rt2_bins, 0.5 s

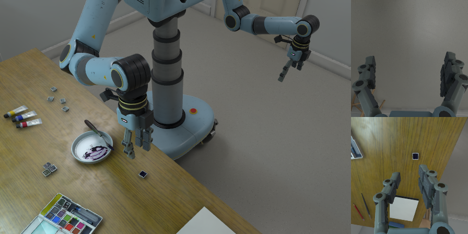R 476 -557 872, 6 -9 -99, -17 98 -10, 34. L 492 241 692, -5 0 -100, 0 100 0, 104. Camera 903 -845 1505, -50 50 -71, 70 71 0

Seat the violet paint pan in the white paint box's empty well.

0 128 128 96 128 128 128 173 124 128 84 128 134 128 0
